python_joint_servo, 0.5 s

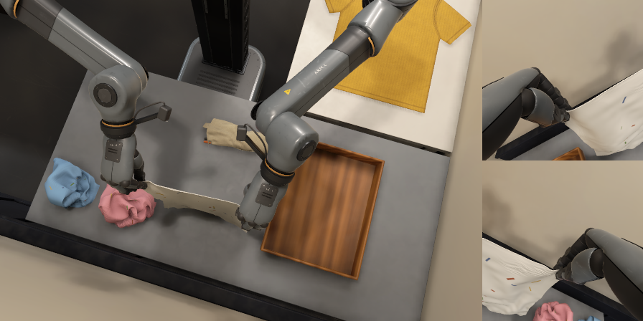R joints 92 31 -89 88 46 -59 97, 681 105 394, 17 19 -97, 98 -1 18, 0, tips 15 43 124, 24 51 125, 6 51 126, -13 48 121. L joints 44 81 -45 103 64 -42 45, 674 337 390, 18 -17 -97, -98 -1 -18, 0, tips 14 -41 124, 24 -49 124, 6 -52 126, -13 -48 121. Torso joints 819. Base. Camera 721 349 1165, -19 -6 -98, -30 95 0
right.servo_j([1.598, 0.544, -1.559, 1.528, 0.809, -1.028, 1.697])
right.gripper.move(0.000)
right.move_thumb(0.015, 0.043, 0.124)
right.move_index(0.024, 0.051, 0.125)
right.move_middle(0.006, 0.051, 0.126)
right.move_ring(-0.013, 0.048, 0.121)
left.servo_j([0.760, 1.421, -0.791, 1.804, 1.118, -0.741, 0.783])
left.gripper.move(0.000)
left.move_thumb(0.014, -0.041, 0.124)
left.move_index(0.024, -0.049, 0.124)
left.move_middle(0.006, -0.052, 0.126)
left.move_ring(-0.013, -0.048, 0.121)
torso.move(0.819)
base.move(0.000, 0.000, 0.000)

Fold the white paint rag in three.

right.servo_j([1.559, 0.567, -1.572, 1.613, 0.737, -1.058, 1.766])
right.move_thumb(0.020, 0.072, 0.111)
right.move_index(0.022, 0.034, 0.118)
right.move_middle(0.006, 0.040, 0.120)
right.move_ring(-0.013, 0.048, 0.120)
left.servo_j([0.671, 1.471, -0.783, 1.881, 1.053, -0.683, 0.856])
left.move_thumb(0.020, -0.070, 0.111)
left.move_index(0.022, -0.032, 0.117)
left.move_middle(0.006, -0.041, 0.120)
left.move_ring(-0.012, -0.048, 0.121)
